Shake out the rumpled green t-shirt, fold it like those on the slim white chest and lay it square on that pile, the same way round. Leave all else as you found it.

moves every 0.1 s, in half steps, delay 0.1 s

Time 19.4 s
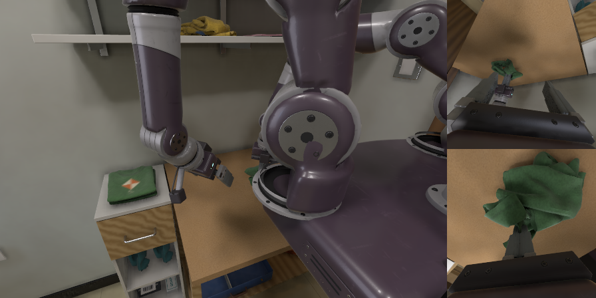C527 R537611418496600509595507468004e565491390 L492582367532577556413500549094e486470330

R510424502509518506500
R510428502510518508500
R510430502514520511500
R511432504515522515500
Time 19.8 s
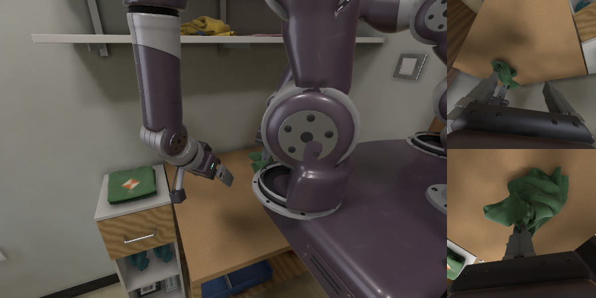C527 R538597418492598516590514458004e570481386 L492582367532577556413500549094e486470330

R512434502517520516500
R514438503517520516500
R516438503517522516500
R516438503517522516500
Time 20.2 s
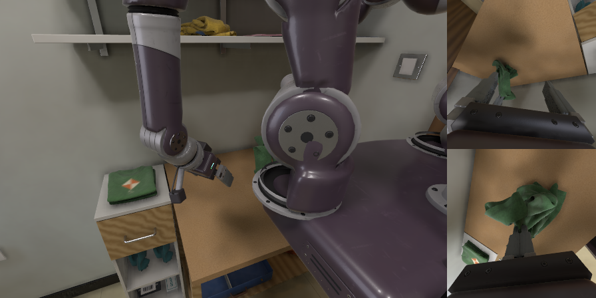C527 R541581420483593532578533447004e584471373 L492582367532577556413500549094e486470330

R516438503519520516500
R516438503519520516500e554490450
R516436503517522516500e541478462
R516434503517522516500
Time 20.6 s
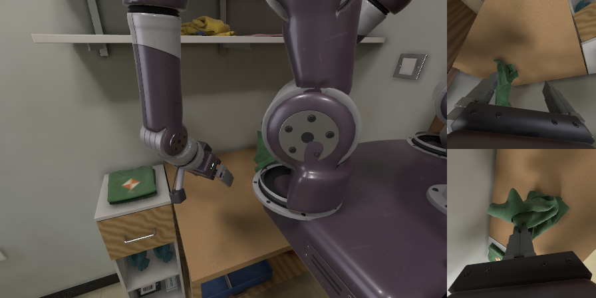C527 R544567420478585548564550441004e596468362 L492582367532577556413500549094e486470330

R515432505517520516500
R517430506519518516500
R515426505519512518500
R513424505520508521500
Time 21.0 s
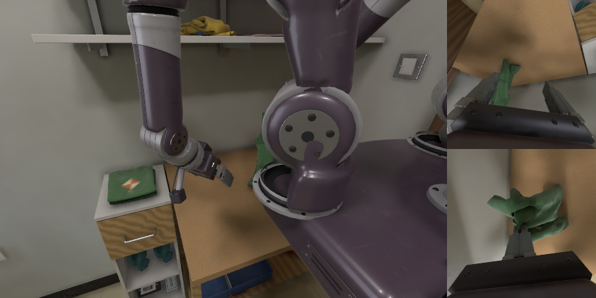C527 R547552421474574562549565442004e602459357 L492582367532577556413500549094e486470330

R515422505520506521500
R515420505520506521500
R515420505520506521500
R515416505520506521500
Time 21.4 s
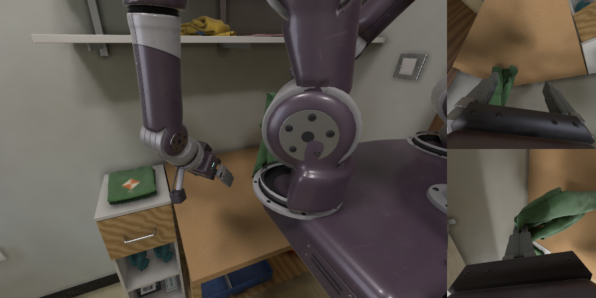C527 R550535422466559573535580451004e610450351 L492582367532577556413500549094e486470330

R515416505520506521500
R515418507520504521500
R513430507519504518500
R509448504514504513500
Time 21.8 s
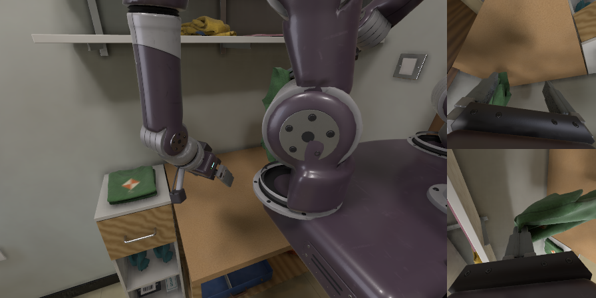C527 R553517423460543581520590462004e618446345 L492582367532577556413500549094e486470330

R506472501
hold
hold
hold
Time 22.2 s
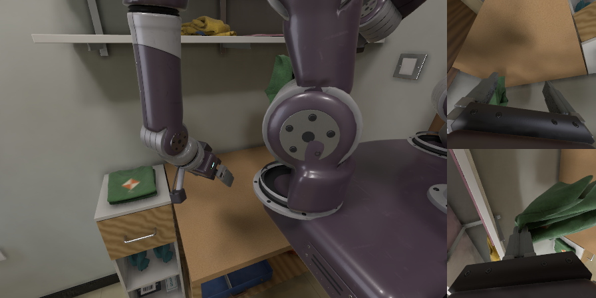C527 R553512423460538583516593466004e620446344 L492582367532577556413500549094e486470330

hold
hold
R502498500502500502500
hold
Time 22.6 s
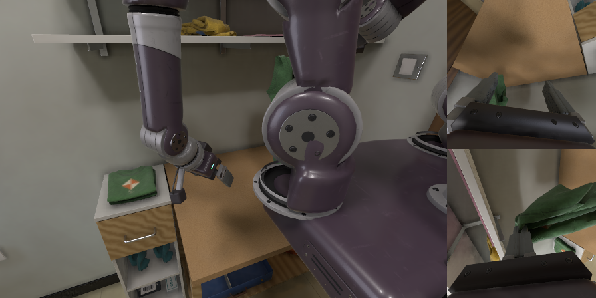C527 R553512423460538583516593466004e620446344 L492582367532577556413500549094e486470330

hold
hold
hold
hold
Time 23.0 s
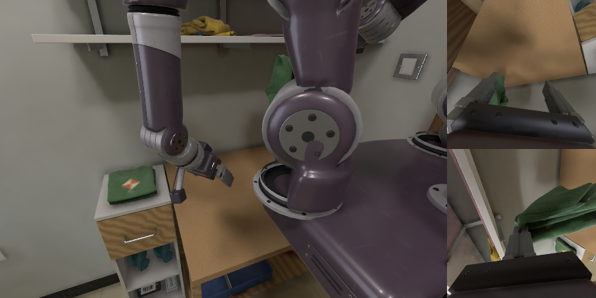C527 R553512423459537584515593466004e620446344 L492582367532577556413500549094e486470330

hold
hold
hold
hold
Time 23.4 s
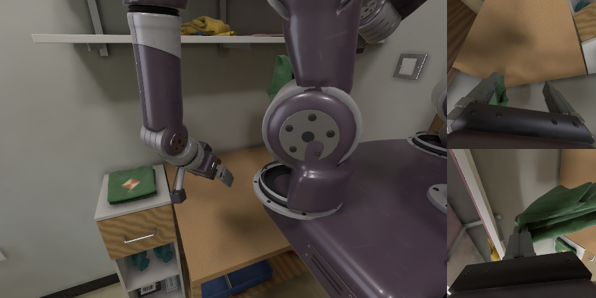C527 R553512423459537584515593466004e620446344 L492582367532577556413500549094e486470330

hold
hold
hold
hold
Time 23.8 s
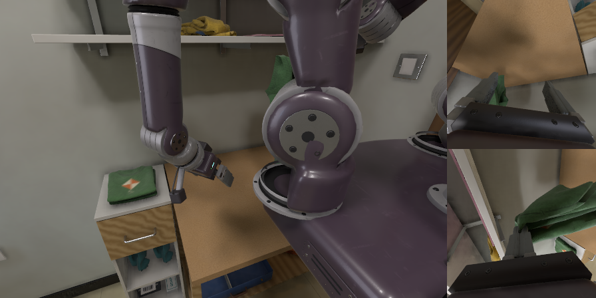C527 R553512423459537584515593466004e620446344 L492582367532577556413500549094e486470330

hold
hold
hold
hold
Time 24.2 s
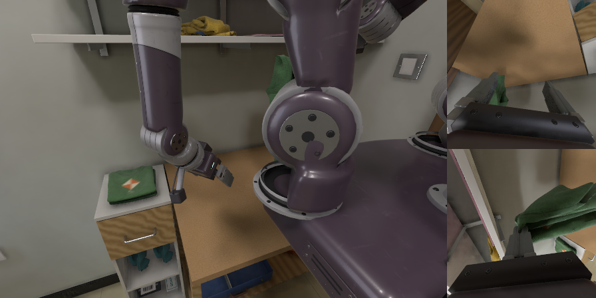C527 R553512423459537584515593466004e620446344 L492582367532577556413500549094e486470330

hold
hold
hold
L510492510503504497462
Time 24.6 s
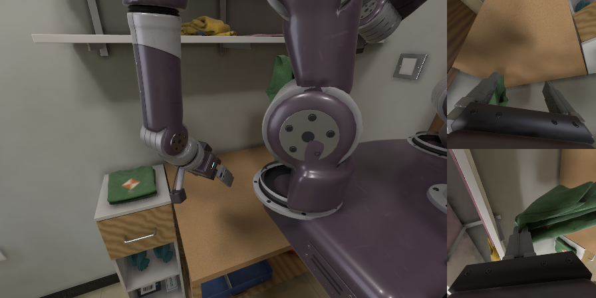C527 R553512423459537584515593466004e620446344 L492582367532577556413500549094e486470330

L518484522508508491500
L525476536513514486500
L531470545516518483500
L536468551519518479500
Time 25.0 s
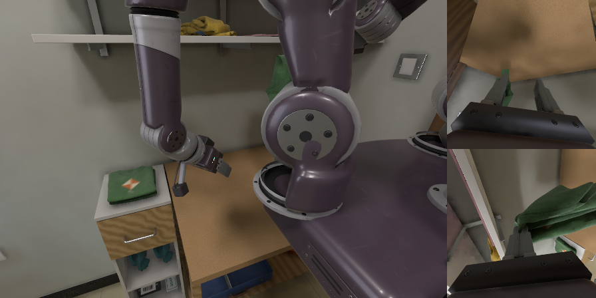C527 R553512423459537584515593466004e620446344 L497577375544569558418504558056e485470334

L537468549521518480500
L537466549521518480500
L535466548518518481500
L535466546518518481500
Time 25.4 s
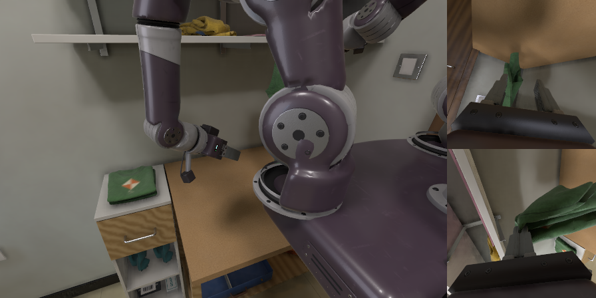C527 R553512423460537584515593466004e620446344 L505570386561553559428506569056e484474341

L535466546521518480500
L535466548521520480500
L535466546519520479500
L533466546519518479500
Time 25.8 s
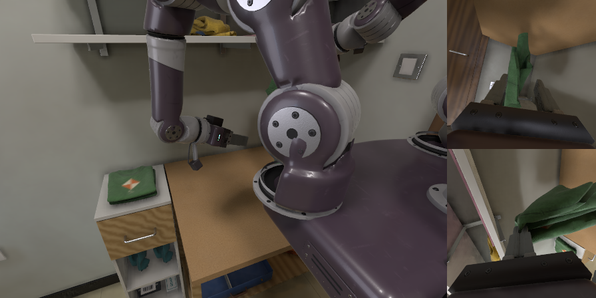C527 R553512424460537584515593466004e620446344 L513563397576535554440506580056e484478350

L533466546519516479500
L533464546519518479500
L532466544519518479500
L525474534516514483500
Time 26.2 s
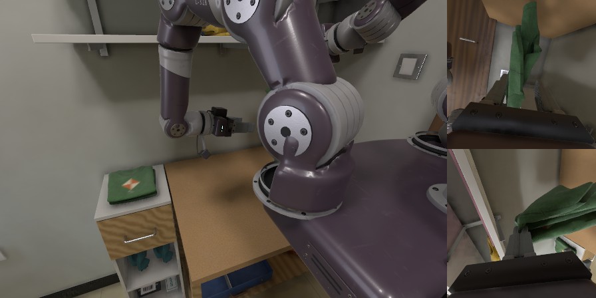C527 R553512424460537584515593466004e620446344 L519557406586519547451503587056e485482357

L517480524513508488500
L510488510508504493500
L506494501
hold
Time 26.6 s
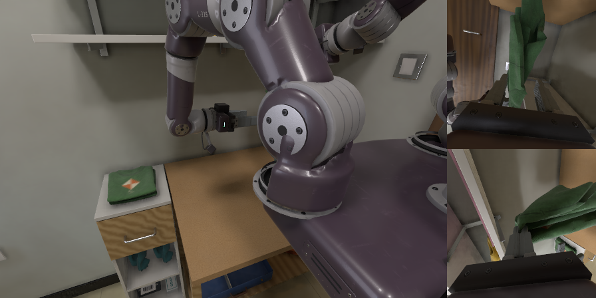C527 R553512424459537584515593466004e620446344 L522554410590509543457500590056e487486363

hold
hold
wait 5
L511496504500504500496
L524494511500508500500
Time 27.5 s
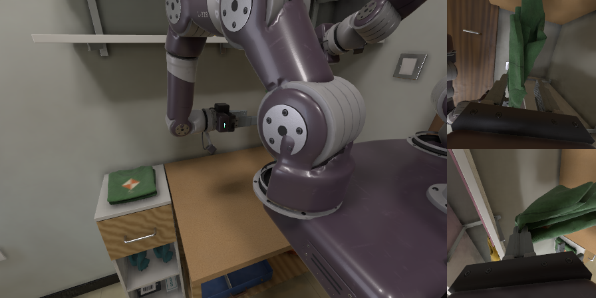C527 R553512424459537584515593466004e620446344 L522554410590509543457500590056e487486363

L537492520500514500500
L544490524500518498500
L548492524500520498500
L548494523500518498500
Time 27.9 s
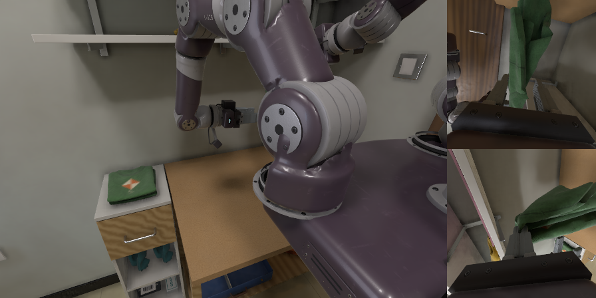C527 R553512424460537584515593466004e619446344 L529552415594508533466500594052e491487368

L549496521500514498500
L549498519502510500500
L552498513502506500500
L554500507500504500500
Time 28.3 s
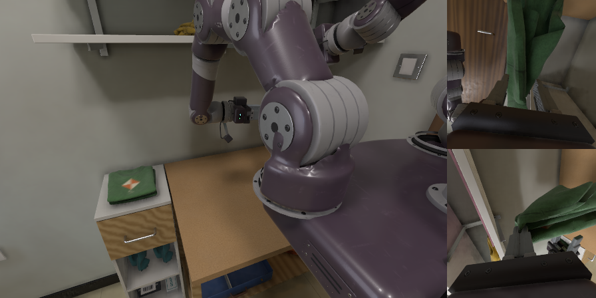C527 R553512424460537584515593466004e620446344 L541552420597507522478500598052e500490375

L547500502500504500500
L533500499
L516500499500502500500
hold
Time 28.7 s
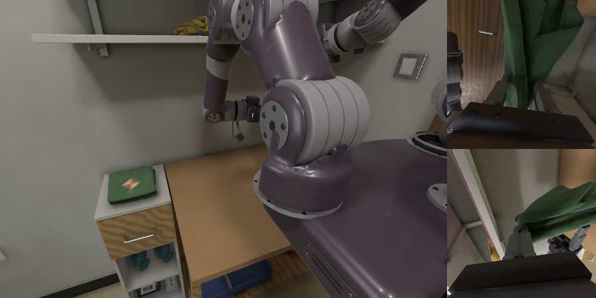C527 R554512424459537584515593466004e620446344 L550552421598507519481500598052e504490377

hold
hold
hold
hold
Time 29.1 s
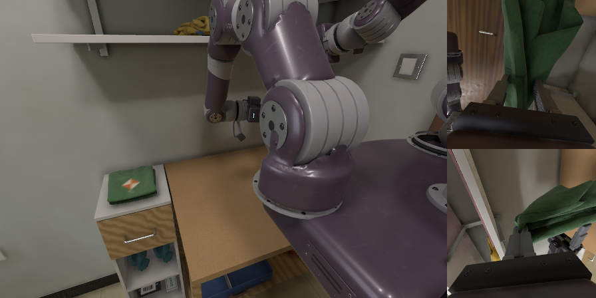C527 R553512424459537584515593466004e620446344 L550552421598507518482500598052e504490377

L502498498500500500490
L500498498500500500490
L501498496500500500490
L501498496500500500490
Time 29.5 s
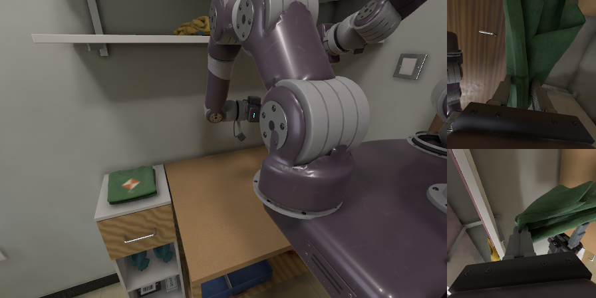C527 R553512424459537584515593466004e620446344 L550552421598507518482500598042e504490377

L500498498500500500490
L500498498500500500490
L502500498500500500490
L502500498500500500490
